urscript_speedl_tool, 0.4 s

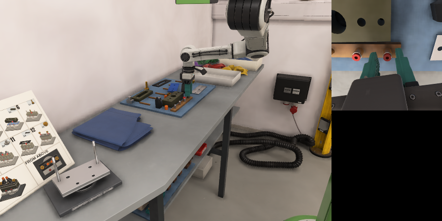R 113 494 1282, 0 100 0, 33 0 95, 31. Base. Camera 1397, -1 42 91, 100 3 0

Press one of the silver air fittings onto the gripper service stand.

speedl(in_tool([0.000, 0.000, 0.026, 0.00, 0.00, 0.00]), a=5)
rq_move(171)
set_base([0.000, 0.000, 0.000])
